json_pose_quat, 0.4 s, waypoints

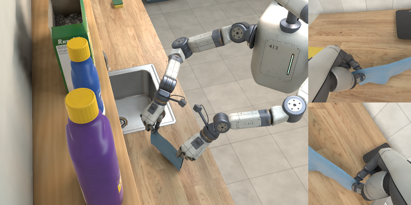R 490 -366 1008, -1 1 -100, 96 -27 -1, 0, tips 14 36 125, 17 49 125, 6 45 63, -10 43 56, -22 42 51. L 530 -209 1006, -12 -42 -90, -96 27 0, 0, tips 16 -52 123, 16 -68 125, 6 -45 64, -10 -43 56, -22 -41 51. Camera 1344 211 2183, -60 -40 -70, -52 86 -5
{"right": {"position": [0.490, -0.366, 1.008], "rotation": [0.004, -0.797, -0.604, 0.000], "gripper": 0.000, "thumb": [0.014, 0.036, 0.125], "index": [0.017, 0.049, 0.125], "middle": [0.006, 0.045, 0.063], "ring": [-0.010, 0.043, 0.056], "little": [-0.022, 0.042, 0.051]}, "left": {"position": [0.530, -0.209, 1.006], "rotation": [0.176, 0.591, -0.776, 0.134], "gripper": 0.000, "thumb": [0.016, -0.052, 0.123], "index": [0.016, -0.068, 0.125], "middle": [0.006, -0.045, 0.064], "ring": [-0.010, -0.043, 0.056], "little": [-0.022, -0.041, 0.051]}}

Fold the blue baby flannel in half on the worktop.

{"right": {"position": [0.490, -0.366, 1.007], "rotation": [0.003, -0.797, -0.604, 0.000], "thumb": [0.017, 0.055, 0.117], "index": [0.021, 0.030, 0.116], "ring": [-0.011, 0.042, 0.056]}, "left": {"position": [0.531, -0.209, 1.006], "thumb": [0.016, -0.055, 0.121], "index": [0.016, -0.063, 0.124], "little": [-0.021, -0.041, 0.051]}}
